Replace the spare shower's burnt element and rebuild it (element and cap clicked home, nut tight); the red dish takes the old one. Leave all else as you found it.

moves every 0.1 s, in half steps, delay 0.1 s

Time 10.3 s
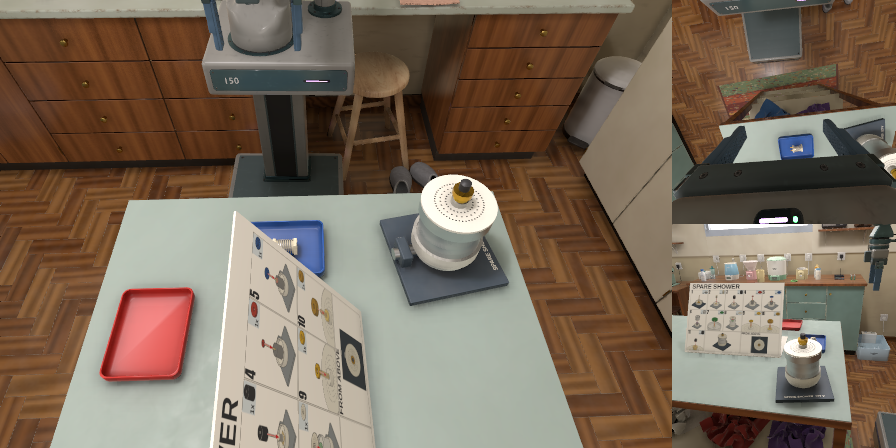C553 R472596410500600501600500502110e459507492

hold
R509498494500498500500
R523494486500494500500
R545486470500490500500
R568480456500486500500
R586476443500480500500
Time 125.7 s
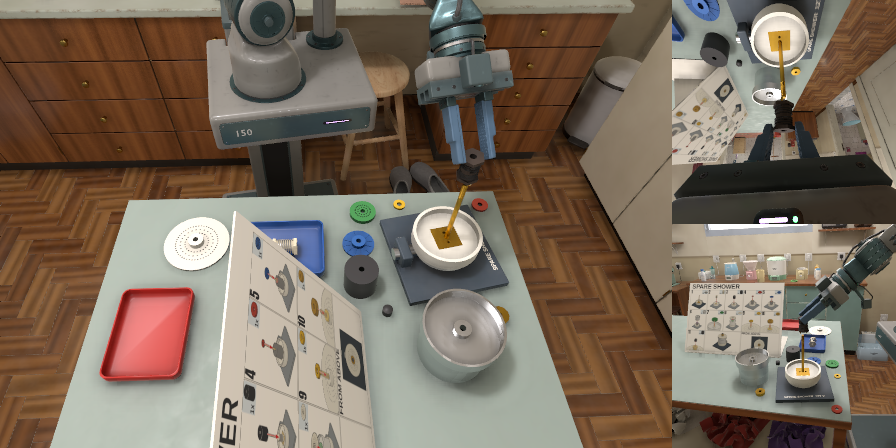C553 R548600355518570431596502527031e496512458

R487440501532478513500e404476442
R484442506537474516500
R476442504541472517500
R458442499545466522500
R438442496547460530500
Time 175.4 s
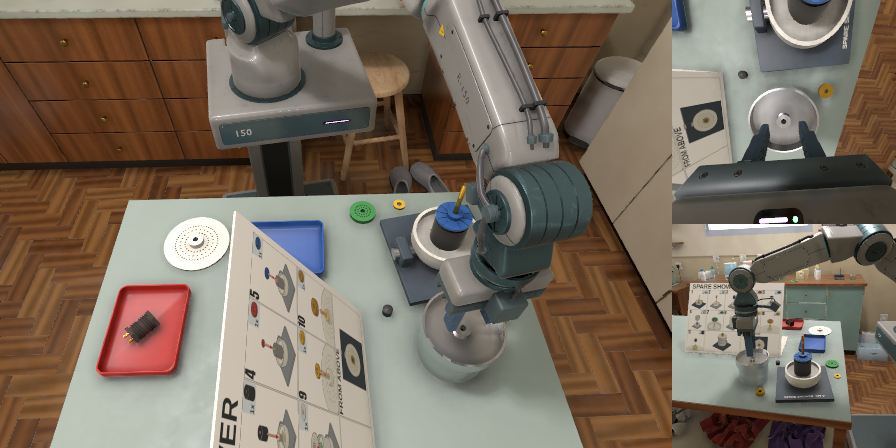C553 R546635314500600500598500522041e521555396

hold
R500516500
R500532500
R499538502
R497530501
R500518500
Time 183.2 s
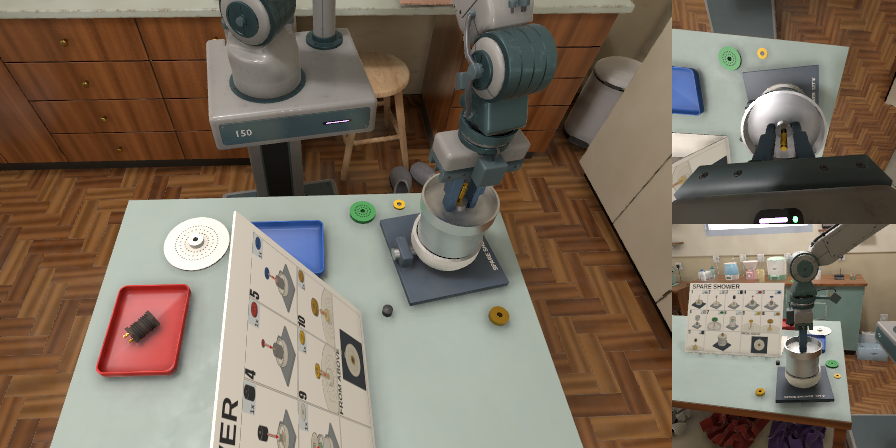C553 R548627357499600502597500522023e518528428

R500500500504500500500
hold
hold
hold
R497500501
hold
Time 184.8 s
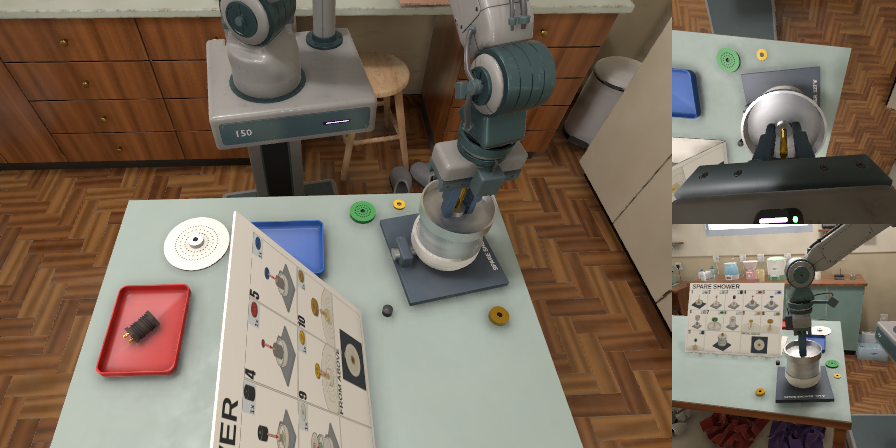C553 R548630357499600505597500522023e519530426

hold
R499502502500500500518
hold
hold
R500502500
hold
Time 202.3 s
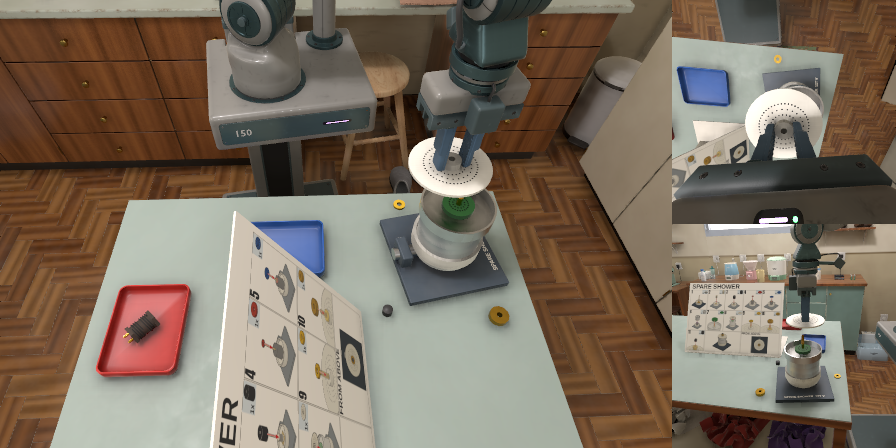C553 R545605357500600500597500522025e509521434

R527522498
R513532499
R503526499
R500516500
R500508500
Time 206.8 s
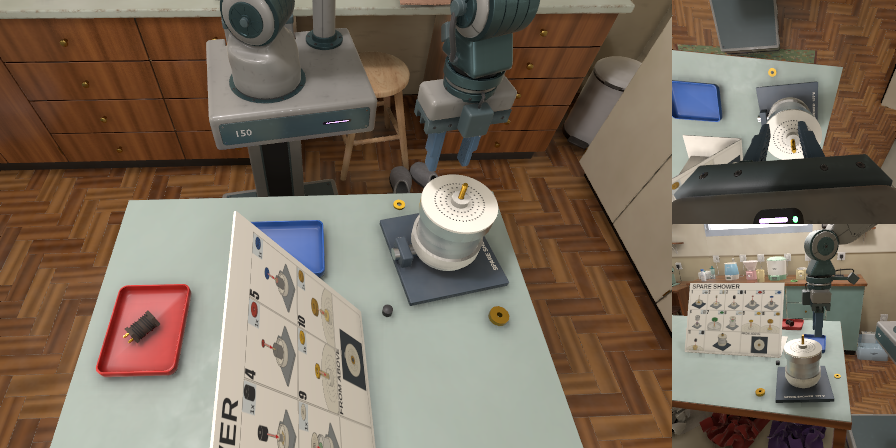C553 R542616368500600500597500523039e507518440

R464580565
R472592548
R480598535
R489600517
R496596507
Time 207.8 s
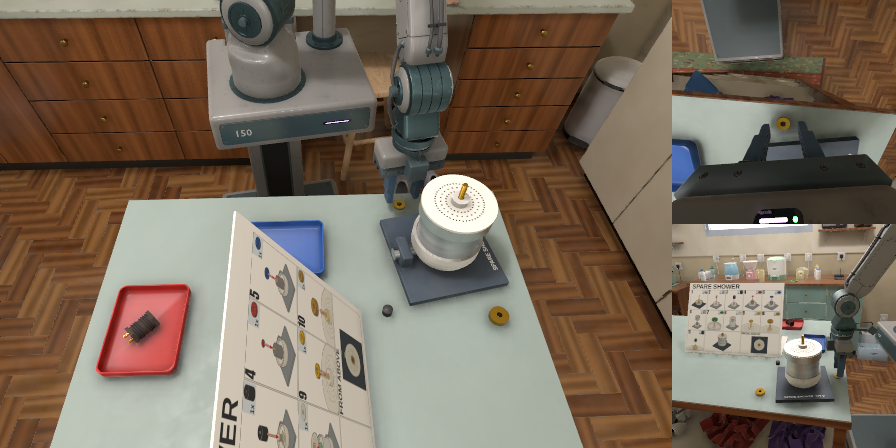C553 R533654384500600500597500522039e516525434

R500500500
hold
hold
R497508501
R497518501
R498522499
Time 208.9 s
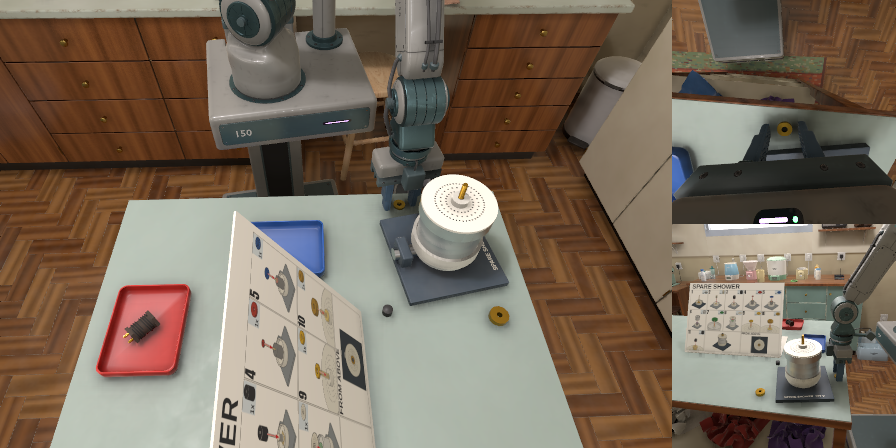C553 R532659384500600500597500522039e518527431

hold
R500500500500500500478
hold
hold
hold
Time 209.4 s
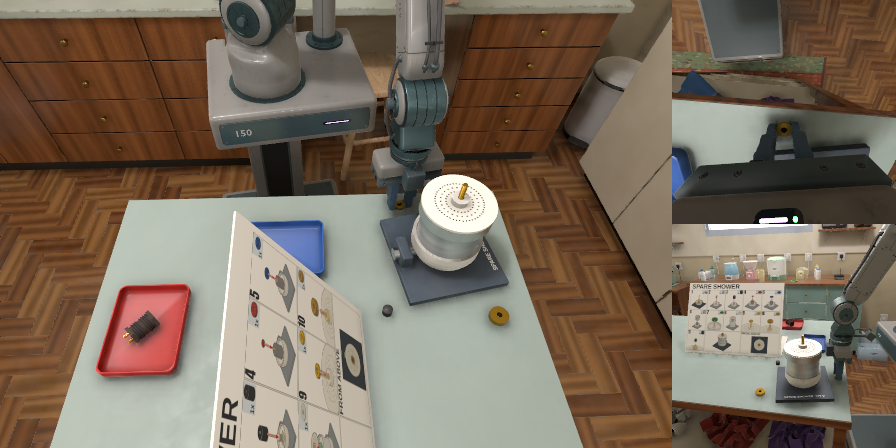C553 R533659384500600500597500522021e518527431

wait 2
R499482502
R499462502
R499434502
R498414499
R503396495
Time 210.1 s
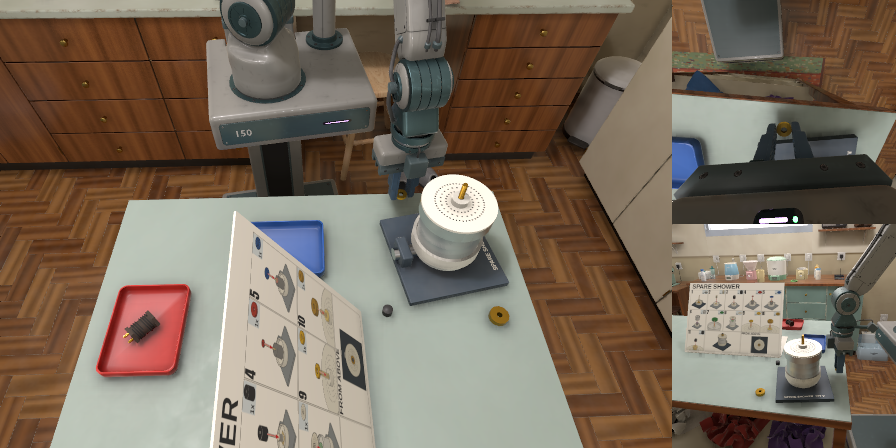C553 R533647384500600500597500522021e512521438

R505392489
R513394475e460474529
R522400462e477486514
R531408447e498498499
R536418435e514510485
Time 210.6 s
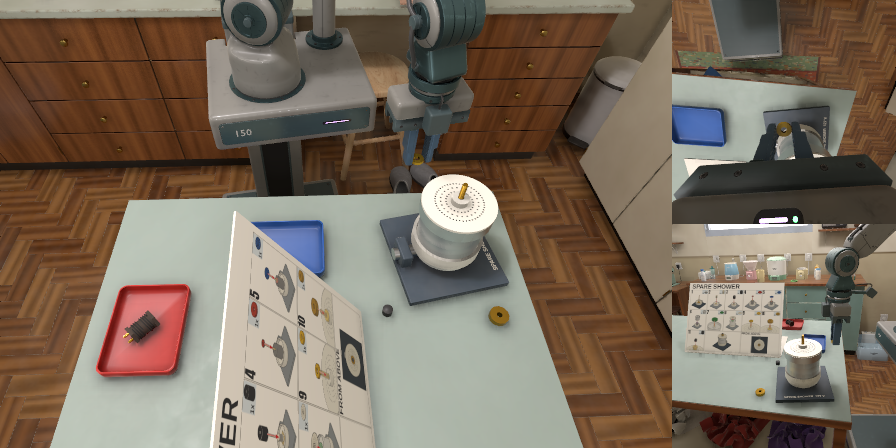C553 R536623378500600500597500522021e503515444

R542428427
R544436424
R539446430
R532460442
R521484463
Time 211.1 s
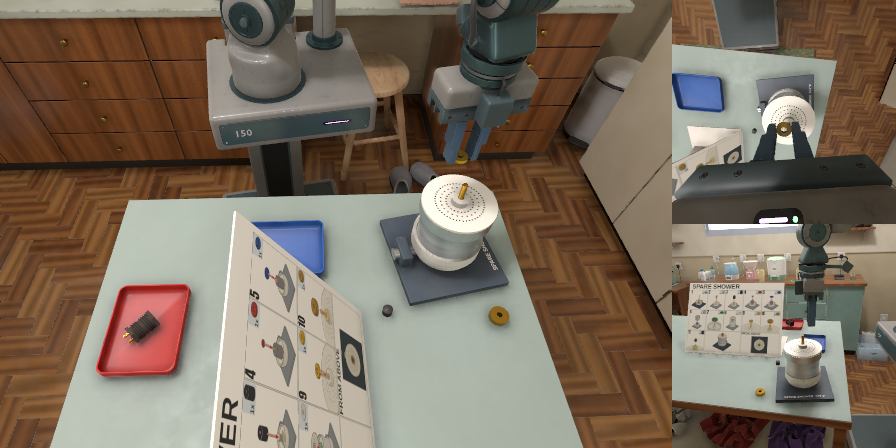C553 R546606361500600500597500522021e509520437

R513506480
R505514492
R502510497
R500506500
R500504500
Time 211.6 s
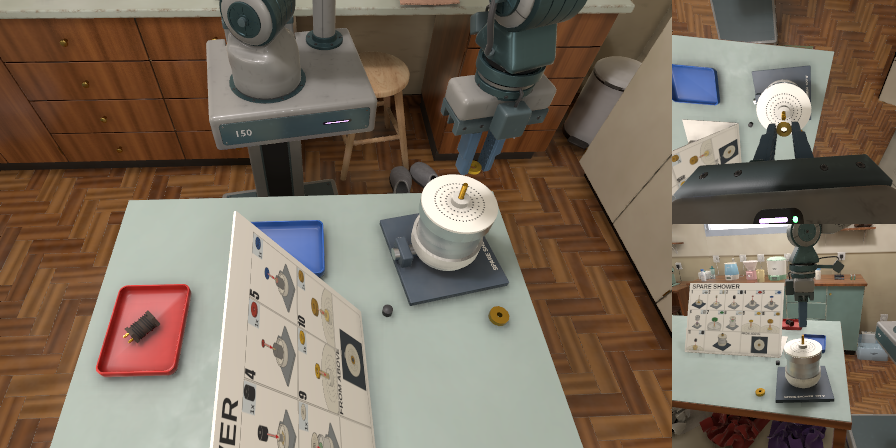C553 R549607357500600500597500522021e512523433

R500504500
hold
hold
hold
R499512502
R499526502
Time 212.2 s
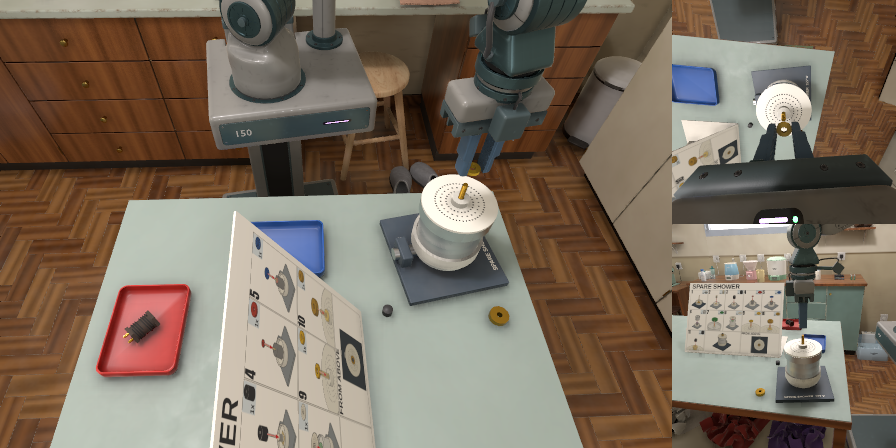C553 R549608357500600500597500522021e513523433

R499532502
R499530502
R499522502
R499514502
R500510500
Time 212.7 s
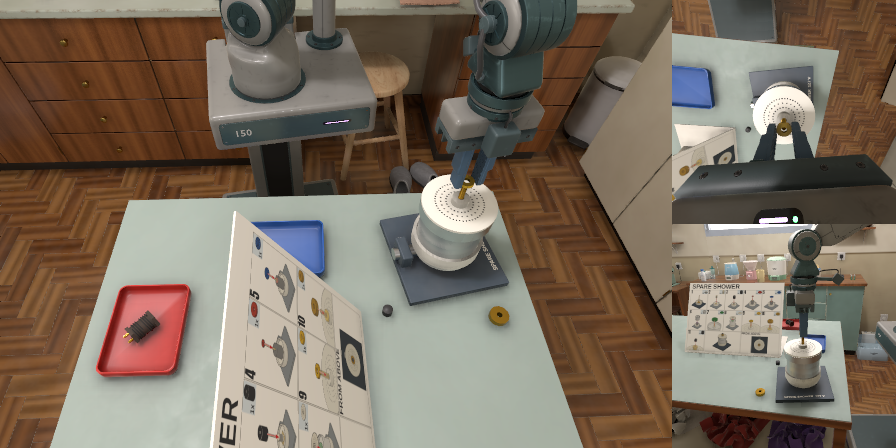C553 R548615357500600500597500522021e514524432

R500508500
R500508500
hold
hold
hold
R500510500
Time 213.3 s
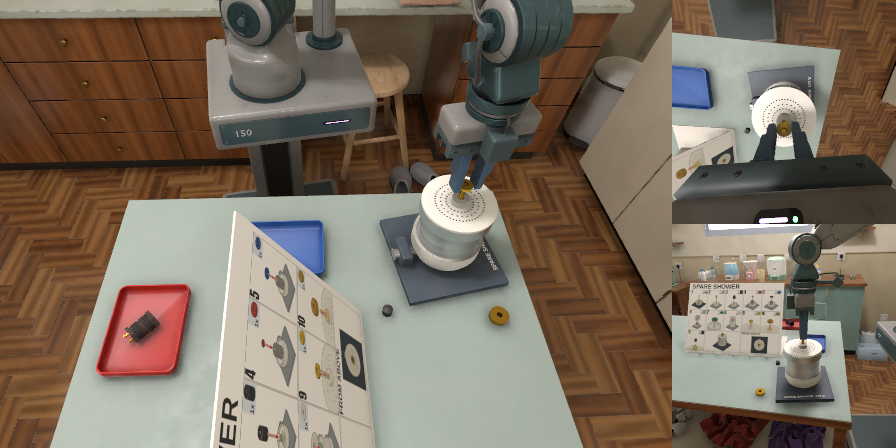C553 R548616357500600500597500522021e515525432

R500522500e514508500
R500528500
R500524500
R499516502
R500510500
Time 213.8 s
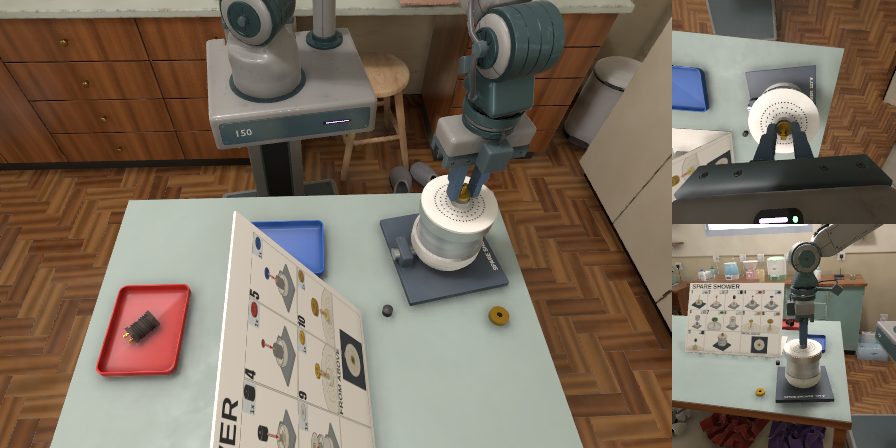C553 R548622357500600500597500522021e517526431

hold
hold
R500502500500500500518
hold
hold
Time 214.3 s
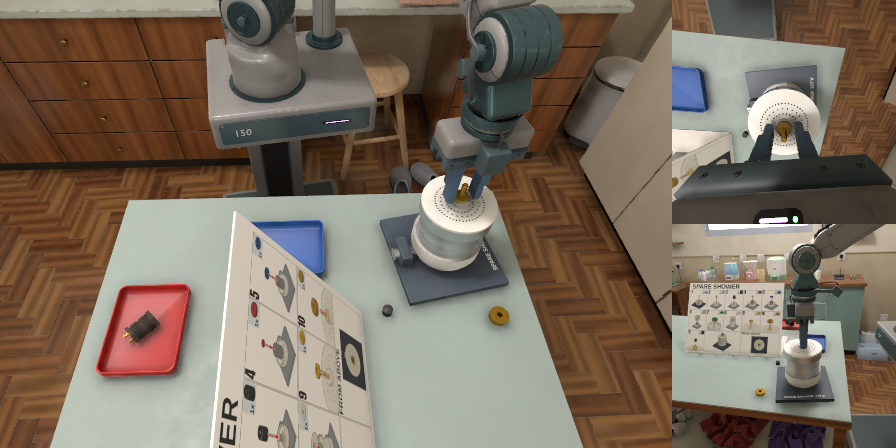C553 R548622357500600500597500522039e517526431

R500500500
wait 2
R500488500
R500474500
R500458500
R497448501500498500500
R499452497500484500500
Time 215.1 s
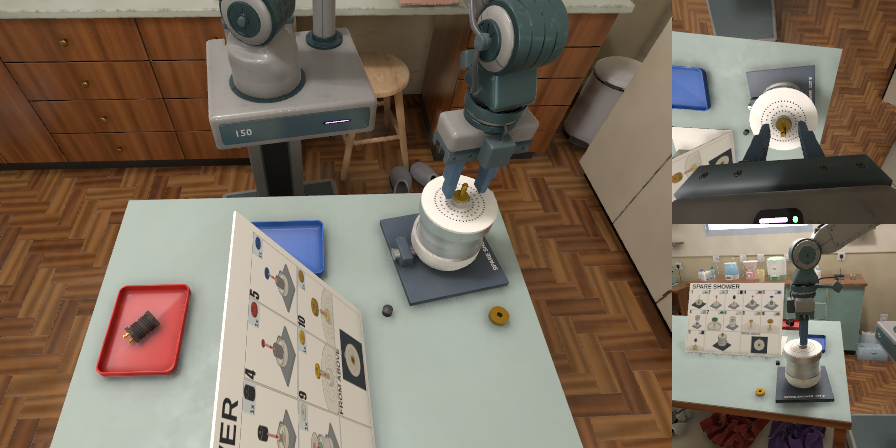C553 R549618357500600500597500522039e516525432

R504464493500470500506
R509482486500464500500
R513494480500462500500
R520510465499454502500
R527524451499442502500
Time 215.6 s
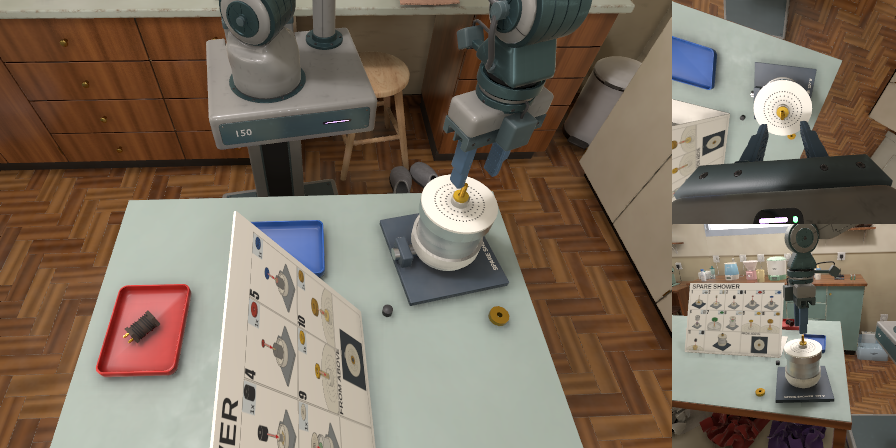C553 R550610355500600500589500545045e513524430

R536538435499428502500
R542544427500418500500e530560427
R545554425500408500500e529570421
R545562429499402502500e523574422
R537572438499398502500e516570427
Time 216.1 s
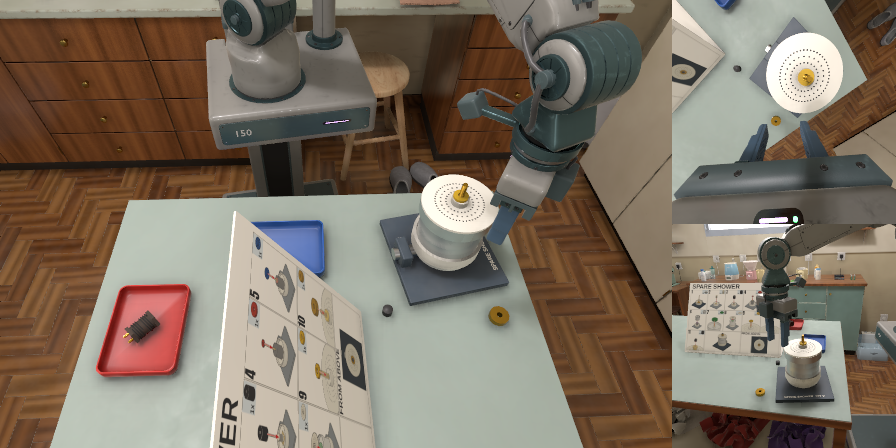C553 R559620339500600500544500590045e520537414

R529582450500398500500e509566437
R520590465500402500500
R512590477498408499500
R506580490498422499500
R502566497500438500500
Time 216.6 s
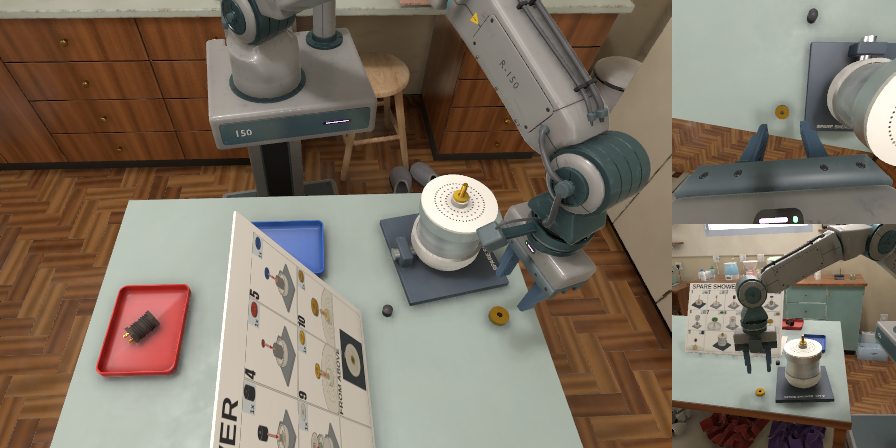C553 R566641327500600500460499592045e522553398

R500548500500456500500
R500530500500472500500
R499514502498486499500
R499506502
hold
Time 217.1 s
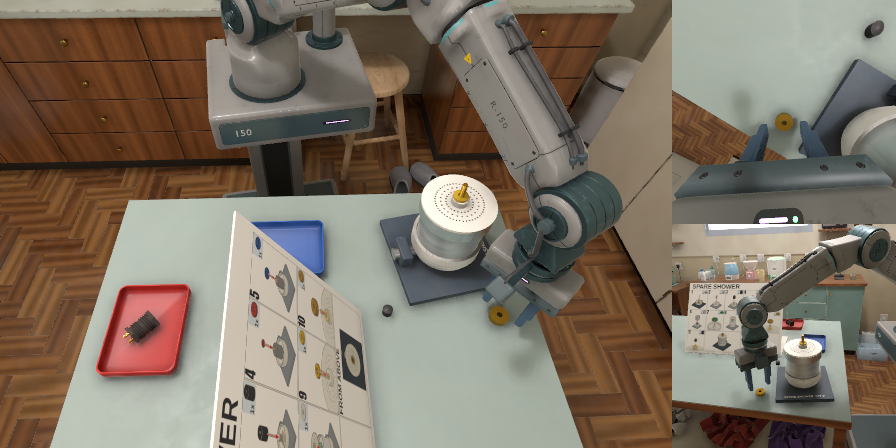C553 R566652327500600500430500571045e522558394

R500500500500500500500
hold
hold
R500512500
R500526500
R500532500
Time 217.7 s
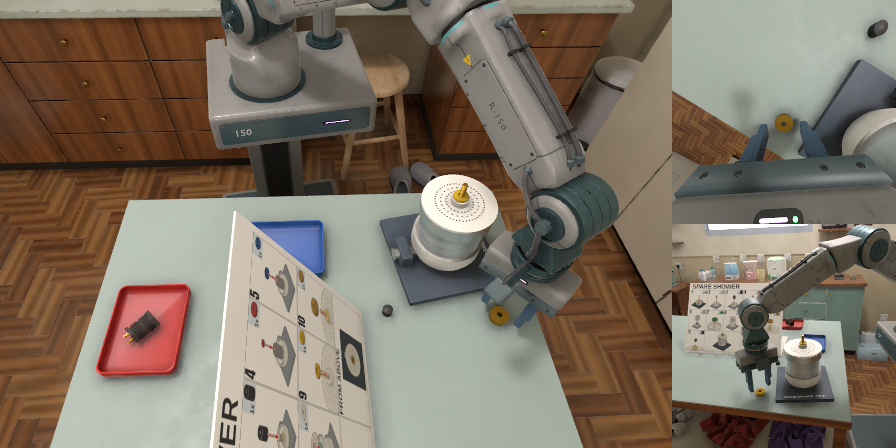C553 R566654327500600500430500571045e522558394

R500524500
R500514500
R500508500
R500504500
hold
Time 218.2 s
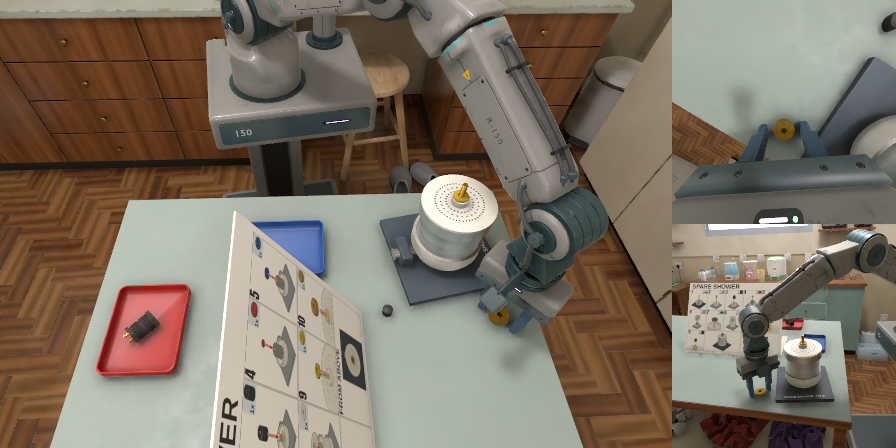C553 R567659327500600500430500571045e522560393

R500500500500500500460
R500500500500500500460
R500500500500500500466
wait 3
R500484500500498500500
R500466500500496500500
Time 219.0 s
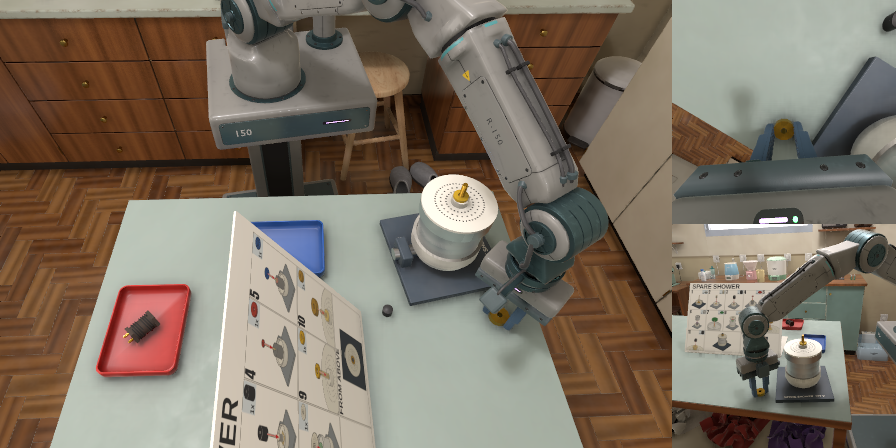C553 R567659327500600500430500571027e522560393

R500440500500488500500
R499422502500478500500e490466515
R497406505500468500500
R494400510502464501500
R487398520502462501500
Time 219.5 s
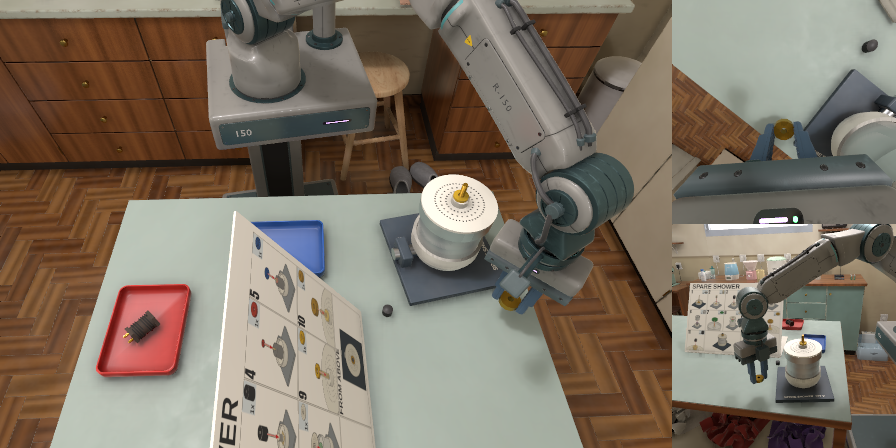C553 R567643327500600500420500560027e520553396

R480402532500460500500
R472408548500460500500
R465418559499462502500
R460430567502462501500
R458438573502464501500
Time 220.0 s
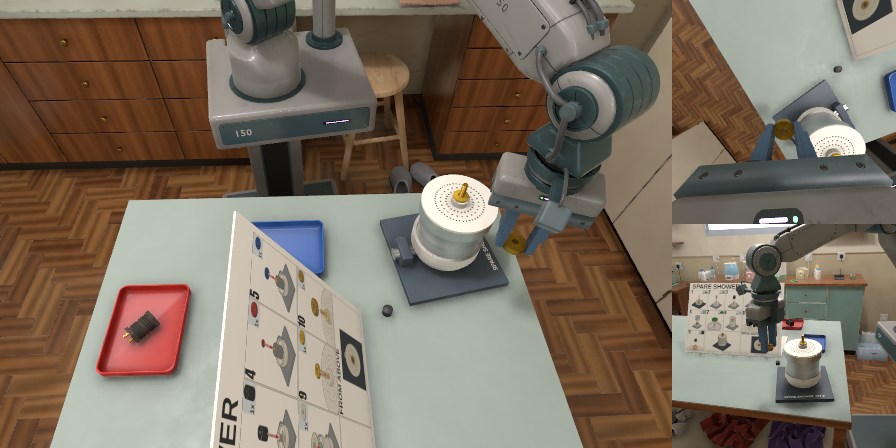C553 R561619337500600500404500529027e510536405

R456444576502466501500
R458450573500468500500
R464460560500472500500
R472474544502478501500
R483494527502484501500
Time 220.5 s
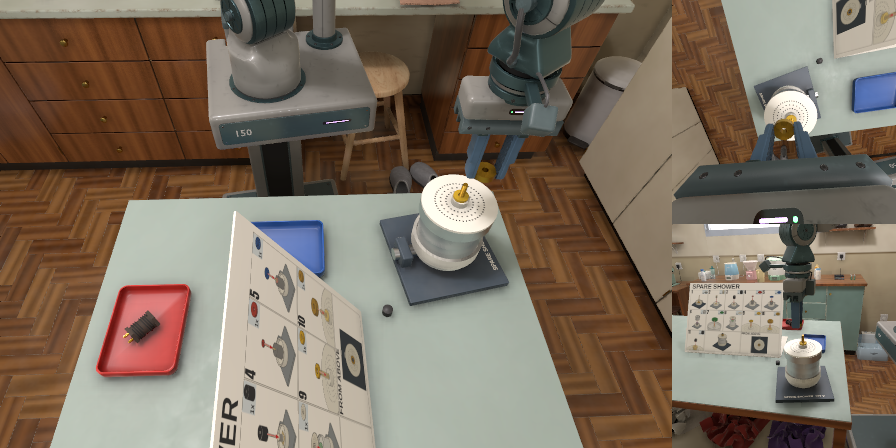C553 R550604356500600499400500498027e495519422

R493510515502488501500e500496512
R498514506
R502512501500498500500
R498508499
R498504499
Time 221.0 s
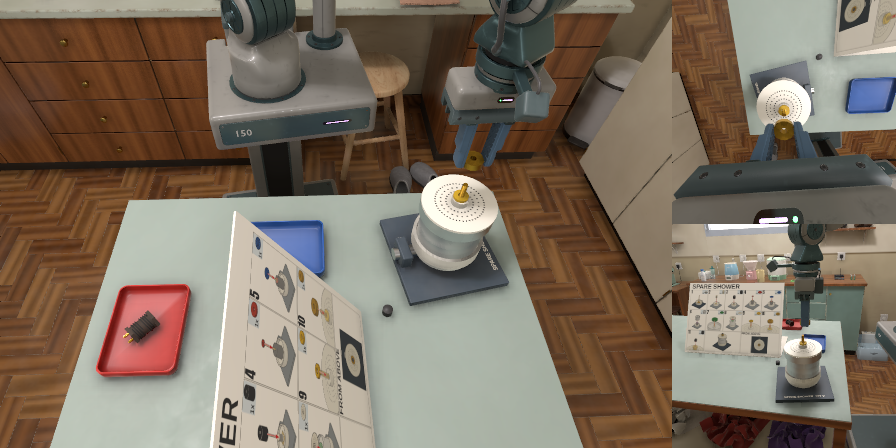C553 R549606358500600500400500491027e495518423

hold
hold
hold
R499512497
R500526493
R500532493
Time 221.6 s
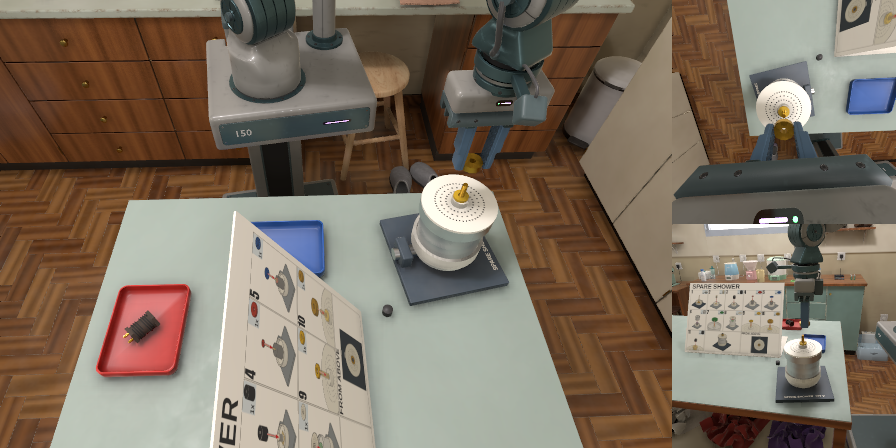C553 R548607358500600500400500491027e495519423

R500528496
R501520498
R501514498
R500510500
R499510502
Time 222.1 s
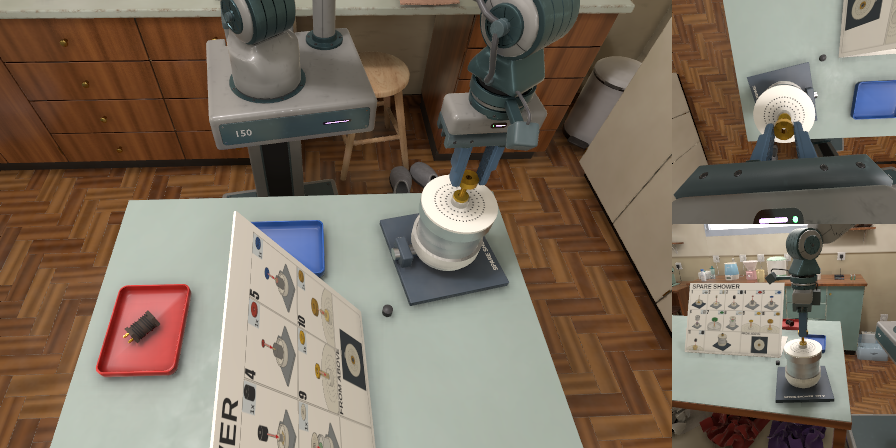C553 R549614357500600500400500491027e497520420

hold
R500502500
hold
hold
R500506500
R500512500
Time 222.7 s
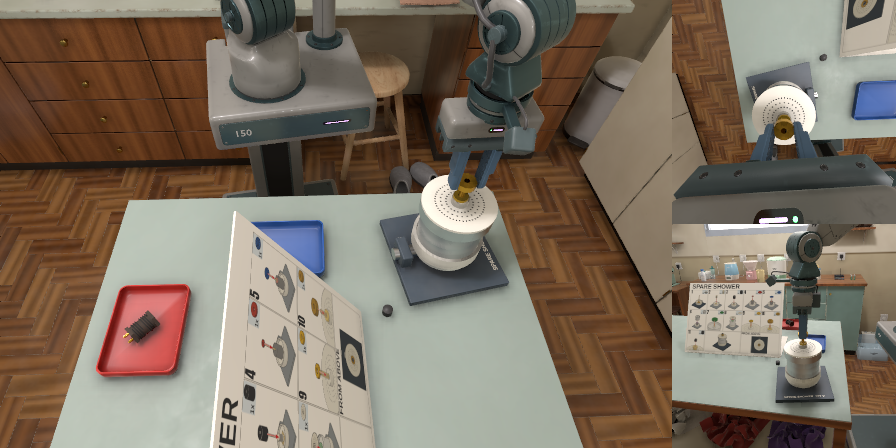C553 R549615357500600500400500491027e497520420

R500516500
R500514500
R500512500
R500508500
hold
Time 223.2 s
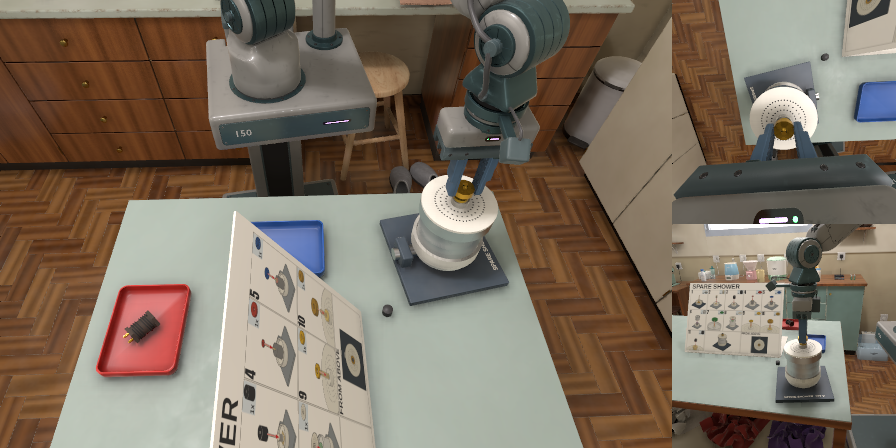C553 R548619357500600500400500491027e498521419

hold
R500504500500532500500
R503504499500568500500
R503504499500598500500
R503504499499616497500e524502518
R502504501499624497500
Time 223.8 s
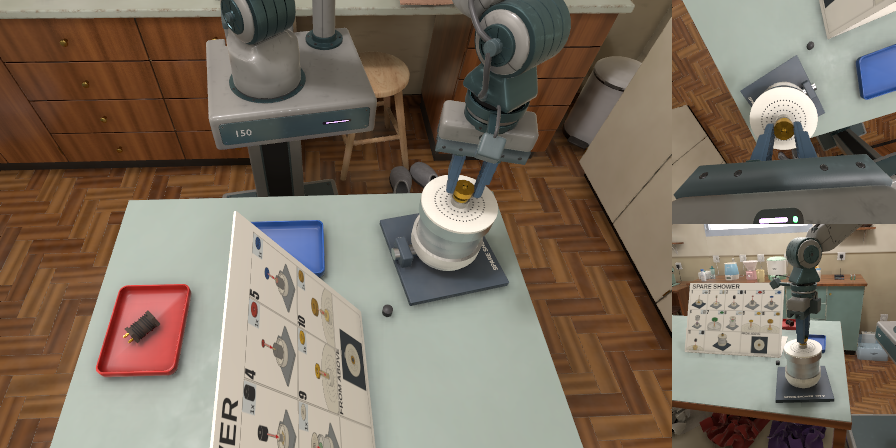C553 R548619357500600500408500540027e501521421

R500504500501626498500
R500504500501628498500
R500504500501628498500
R502502501501628498500e528506520
R502502501500628500500
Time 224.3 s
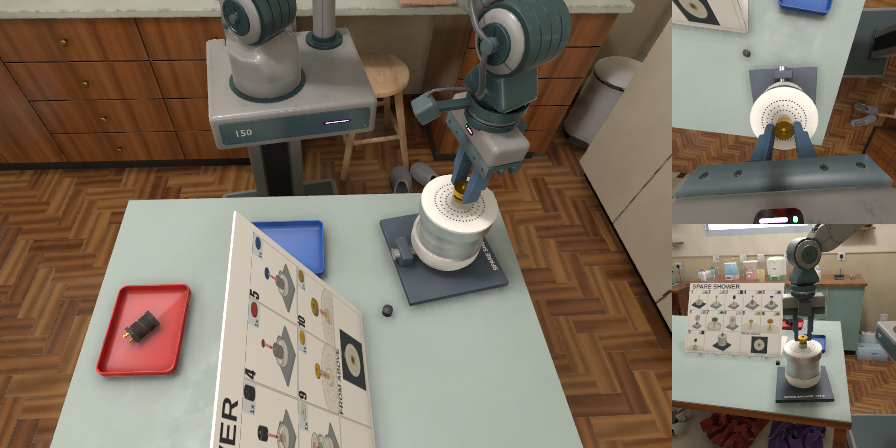C553 R549619357500600500483500599027e505522424

R502502501500628500500
R502502501499626497500
R502502501499626497500e529510521
R501502503501626498500
R501502503501626498500
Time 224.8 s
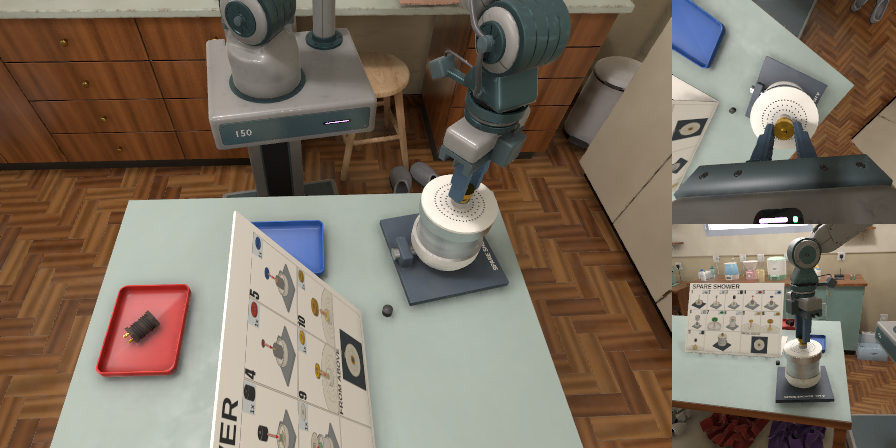C553 R548619357500600500581500559027e512524429

R501502503501628498500
R501502503501628498500e537518521
R503502502501626498500
R503502502499626497500
R503502502499626497500
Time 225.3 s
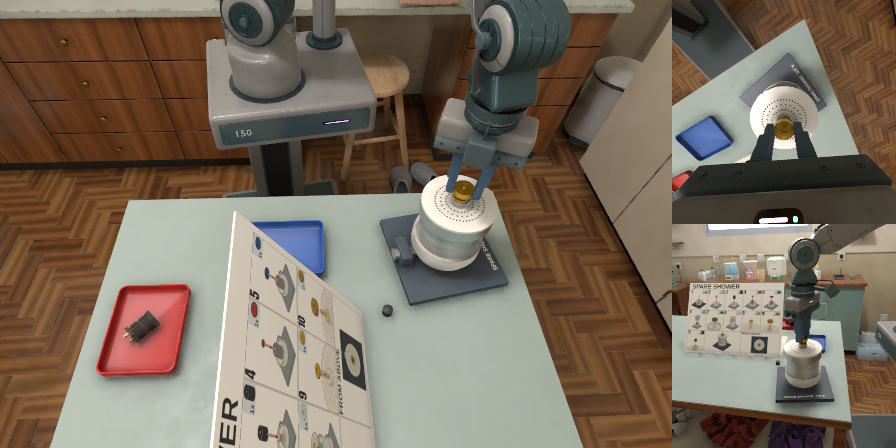C553 R548619357499600500583501444027e522529435

R503502502499626497500e538524522
R503502502499626497500
R503502502499628497500
R503502502499624497500e539532520
R503502502499610497500
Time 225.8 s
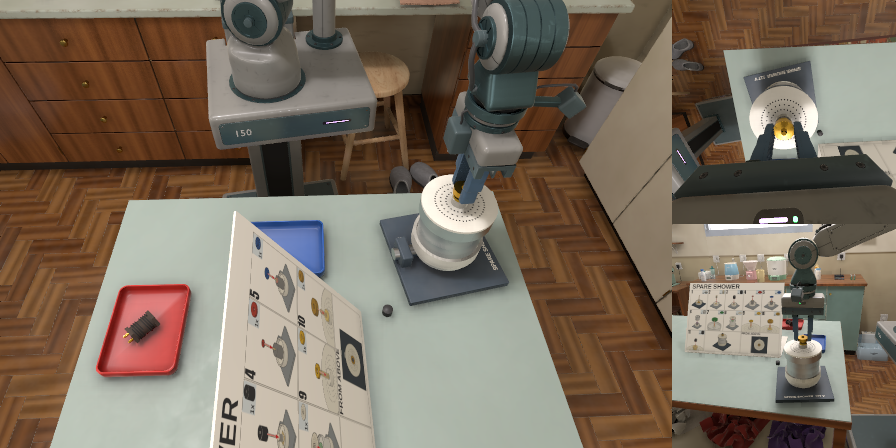C553 R548619357499600500498500400027e530534439

R503502502499590497500
R503502502498554499500
hold
R504500500500504500500
hold
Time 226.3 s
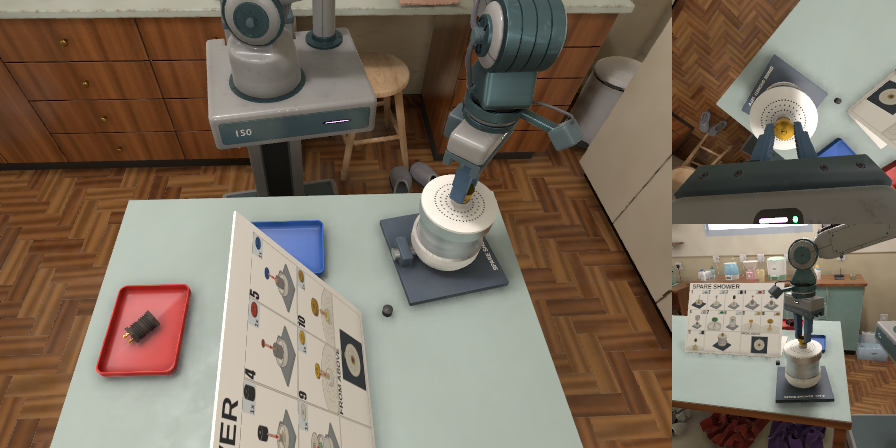C553 R548619357500600500439500421027e535539441

hold
R500500500
hold
hold
hold
R502500501500500500513
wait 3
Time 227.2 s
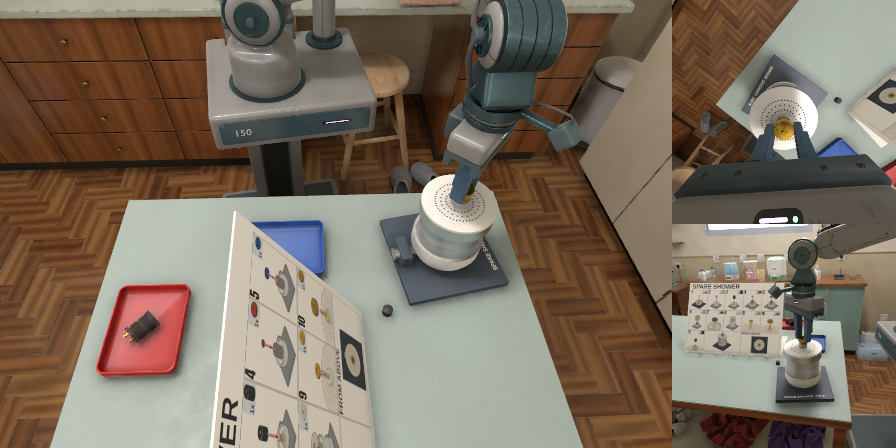C553 R548619357500600500438500421027e535539441

hold
hold
R498500499500498500500
R500500500500474500500
R502500501500440500500
R500500500500408500500
